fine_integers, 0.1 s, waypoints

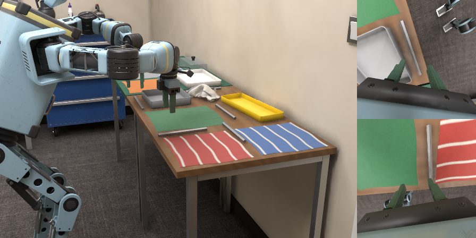R 460 -391 877, -1 1 -100, -13 -99 -1, 57. L 506 9 871, 0 0 -100, -70 72 0, 57. Base. Camera -310 -1731 1381, 49 81 -34, 85 -52 -1
45964,-39103,87734,-31287,2102,110,5699,50604,873,87079,11775,-29090,62,5697,0,0,0

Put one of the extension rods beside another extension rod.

47147,-41000,86734,-31376,1353,53,4899,50769,186,86079,14022,-28079,66,4896,0,-2,1
